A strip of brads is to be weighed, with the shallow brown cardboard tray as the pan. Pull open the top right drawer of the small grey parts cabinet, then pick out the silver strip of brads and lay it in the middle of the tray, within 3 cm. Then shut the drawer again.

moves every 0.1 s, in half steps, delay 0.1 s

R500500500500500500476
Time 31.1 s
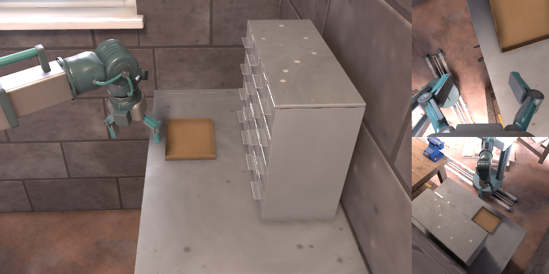C537 R462652447506597522597499477096e437598421

R505494496499494496500
R514486489498484488500
R531472478494468477500
R545458466489452465500
R560446456482438453500
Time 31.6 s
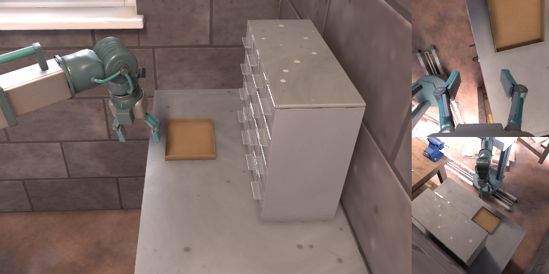C537 R466648443514597520599487493072e437595419

R569436449476428445500
R577430442469424443500
R578426441462422441500
R578426441455422441500
R577426440450424442500
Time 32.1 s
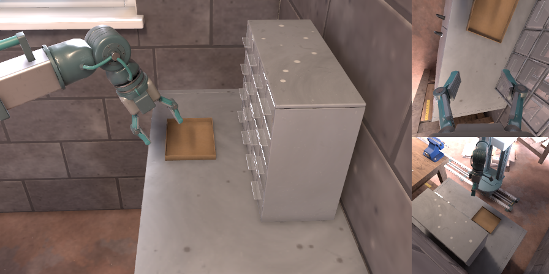C537 R482633432543589515574455551072e436586411

R577426440444428445500
R577426440439432447500
R575426444434438448500
R572430446434442451500
R563438451439452457500
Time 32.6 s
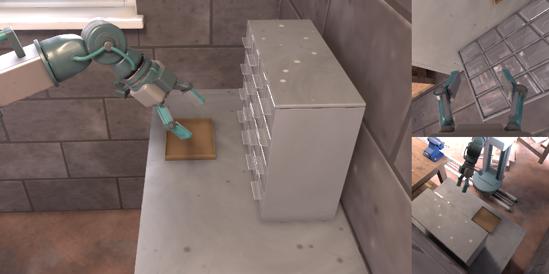C537 R499617419570571508520470593072e437582404

R554446459445462465500
R540460467457472473500
R529472479468482480500
R517482486480490488500
hold
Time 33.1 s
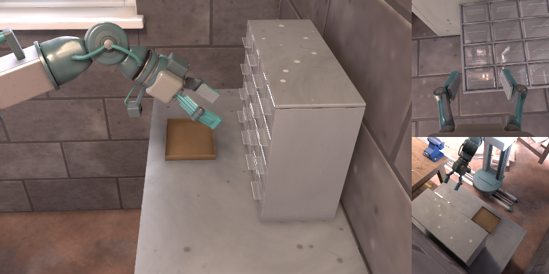C537 R507609413581558504496498600072e439581400

R503496497496498498500
hold
hold
R503502500
R516500500
R531500500
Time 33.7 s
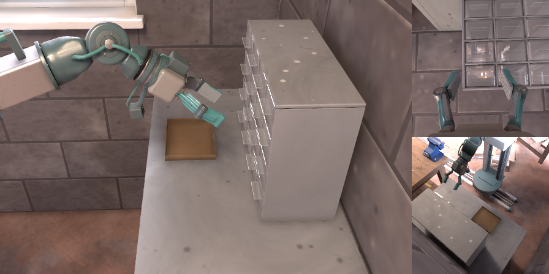C537 R508608412582557504495500600072e440581400

R555500501
R572500500
R578498501
R572498503
R554500503
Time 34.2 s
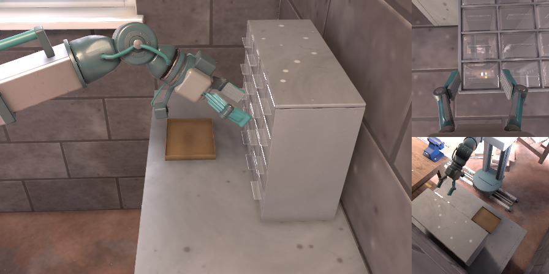C537 R522608413582557504495500600072e453580401

R538500502
R521500501
R510500500
hold
R500500500500502500476
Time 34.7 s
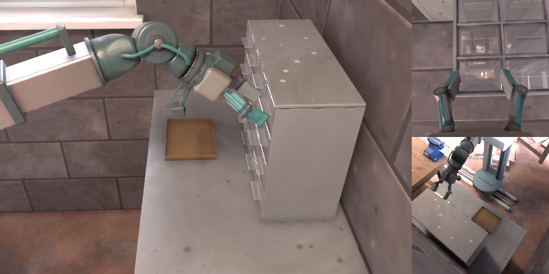C537 R527608413582557504495500600072e458580402

R500500500
hold
hold
hold
hold
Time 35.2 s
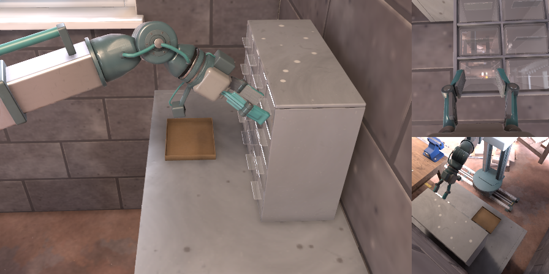C537 R527608413582557503496500600055e458580402

hold
hold
R484502500
R467502498
R438502497
R417502496
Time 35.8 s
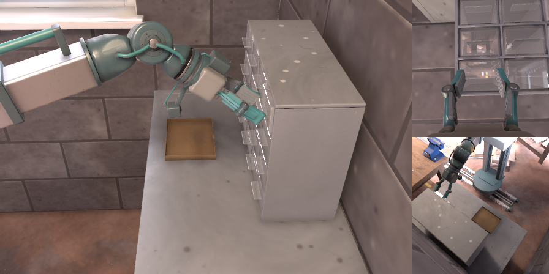C537 R524608413582557503496500600055e456580402

R401502496
R398502495
R404502496
R418502497
R438502497
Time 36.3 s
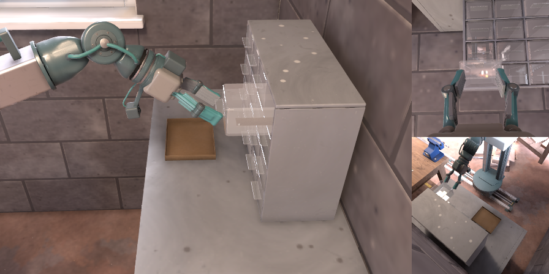C537 R504608412582557503496500600055e437581400

R458502499
R476502499
R489502499500500500512
hold
hold
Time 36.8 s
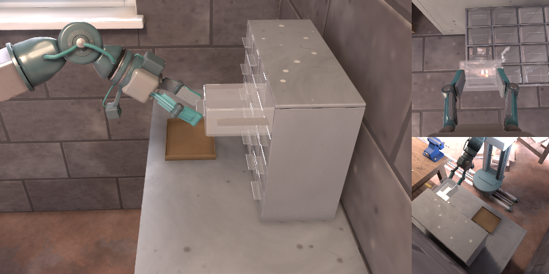C537 R497608412582557503496500600055e428581399

hold
hold
hold
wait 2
R498486501501500504500
R497470500500500510500
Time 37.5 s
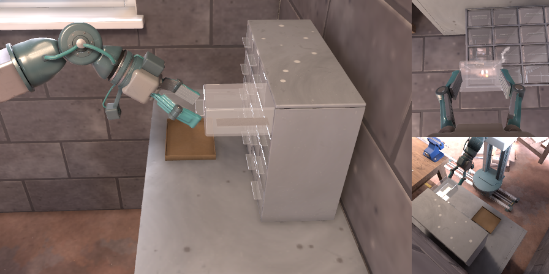C537 R497608412582558503496500600067e428581399

R497446500500500518500
R504428499499500524467
R533426502498500530500
R564436502499500534500
R586460504499500537500
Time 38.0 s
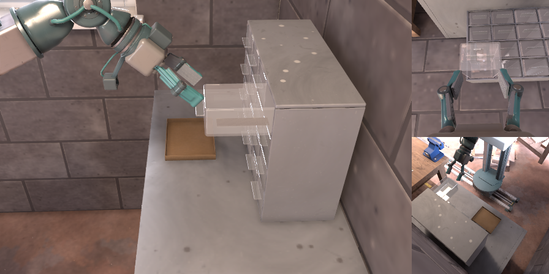C537 R501595412570571503496500600054e439562401

R591482504498500535500
R577498502500498531500
R561506502500500526500
R542506501500500518500
R528506500500500513500
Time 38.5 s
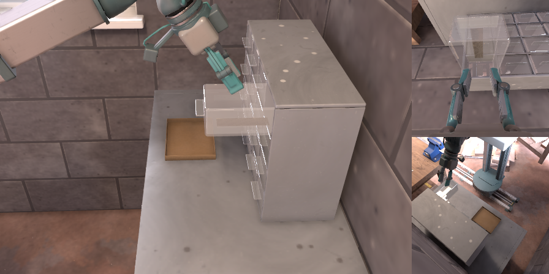C537 R516593412553585502496500600034e464553403

R514502501
R506500501500500503500
hold
R500500500
hold
hold
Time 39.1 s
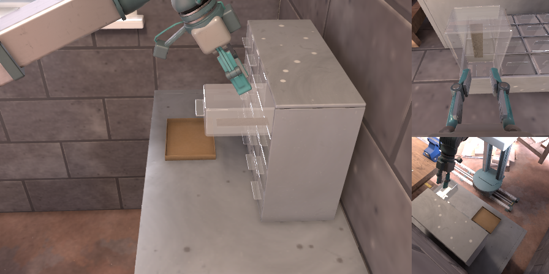C537 R518593413550587502496500600034e468552403

R504516499
R509534498
R513556497
R516570497500502500500
R512572498
R507564499
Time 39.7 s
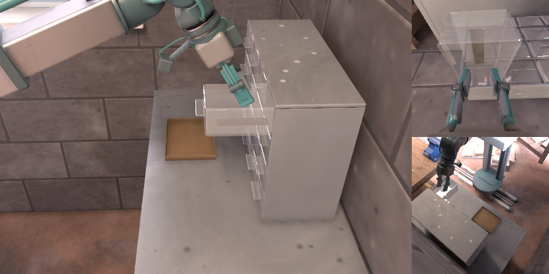C537 R520603412550587502496500600034e470562403

R504548499
R502532499
R500518500
hold
hold
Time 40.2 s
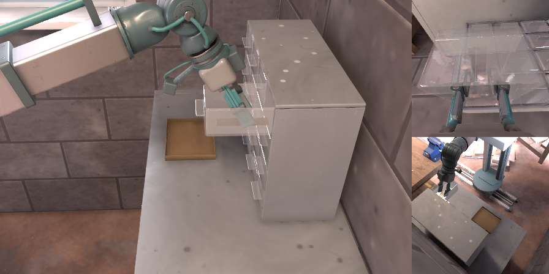C537 R521611412550587502497500600034e470568403

R500500500500500500485
hold
hold
hold
hold
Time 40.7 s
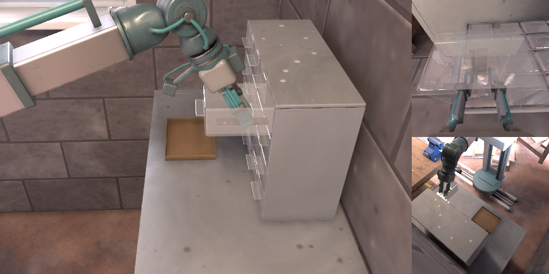C537 R521611412550587502497500600024e470568403

hold
hold
R500502500500500500495
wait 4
R494486499
R490466500
R486438501
R484420503
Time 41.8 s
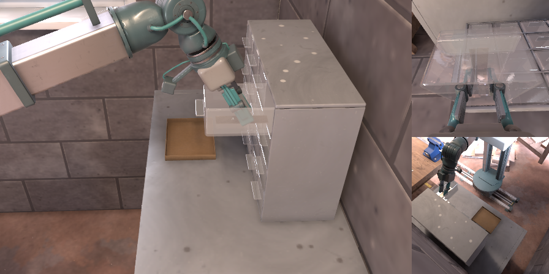C537 R520608412550587502497500600023e469564403

R485404510
R486404524
R481428559
R473462597
R466494623
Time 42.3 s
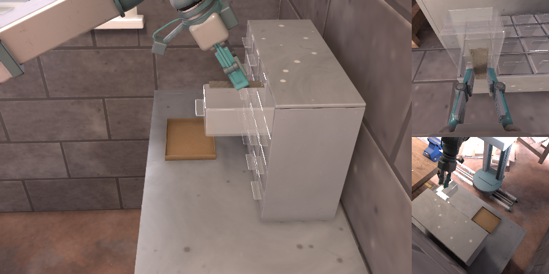C537 R516590418550587502497500600023e466549410

R460514631
R459536624500498500500
R460558615
R461584601
R463600587
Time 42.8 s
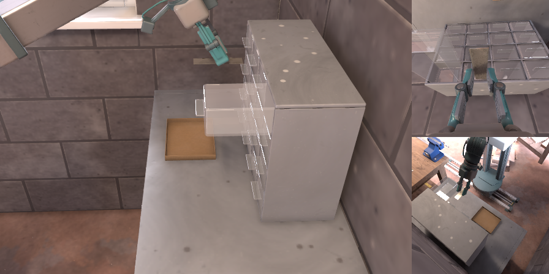C537 R508597444550586502496500600023e458557433

R463612574
R463614569
R463616569
R465616567
R467620563
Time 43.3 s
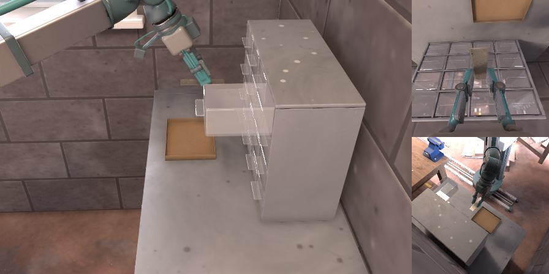C537 R500621461550586502496500600023e451578446

R471622557
R475624549
R480622539
R486610527
R491592515
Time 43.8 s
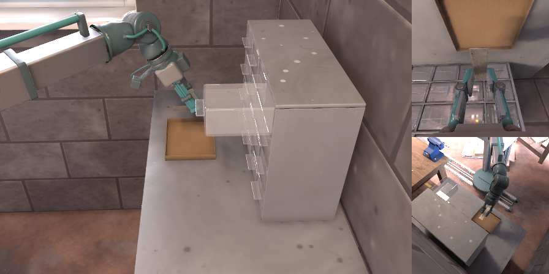C537 R495647472550586502496500600023e447601455

R495568507
R497546503
R498524501
hold
hold
